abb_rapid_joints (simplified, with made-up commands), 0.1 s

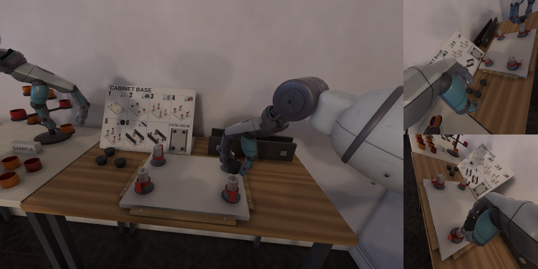R joints 122 46 -78 108 89 -63 2, 729 -58 136, 0 0 -100, 51 86 0, 30, tips 21 34 152, 34 85 154, 9 83 153. L joints 112 91 -57 118 95 -70 7, 610 456 219, 0 0 -100, -93 38 0, 52, tips 21 -22 153, 34 -94 155, 9 -94 155. Torso joints 288. Camera 282 -114 436, 85 32 -43, 38 -93 5
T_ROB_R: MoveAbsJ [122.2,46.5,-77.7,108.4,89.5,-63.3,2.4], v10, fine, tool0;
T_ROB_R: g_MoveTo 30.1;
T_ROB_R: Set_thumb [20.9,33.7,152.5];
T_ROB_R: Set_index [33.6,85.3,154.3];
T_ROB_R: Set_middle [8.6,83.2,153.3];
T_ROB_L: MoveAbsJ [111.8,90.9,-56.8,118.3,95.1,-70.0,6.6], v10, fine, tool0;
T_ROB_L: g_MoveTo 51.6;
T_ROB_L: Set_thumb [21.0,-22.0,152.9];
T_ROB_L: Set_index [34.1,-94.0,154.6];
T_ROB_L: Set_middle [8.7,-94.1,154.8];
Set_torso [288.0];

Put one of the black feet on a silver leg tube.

T_ROB_R: MoveAbsJ [121.9,46.4,-77.6,108.4,89.5,-63.1,2.4], v30, fine, tool0;
T_ROB_R: g_MoveTo 15.1;
T_ROB_R: Set_thumb [23.9,54.2,146.5];
T_ROB_R: Set_index [31.6,71.8,150.8];
T_ROB_R: Set_middle [8.6,76.2,150.8];
T_ROB_L: MoveAbsJ [111.8,90.9,-56.9,118.3,95.1,-70.0,6.6], v10, fine, tool0;
T_ROB_L: g_MoveTo 51.9;
T_ROB_L: Set_thumb [21.1,-21.8,153.0];
T_ROB_L: Set_index [34.0,-94.1,154.6];
T_ROB_L: Set_middle [8.6,-94.1,154.8];
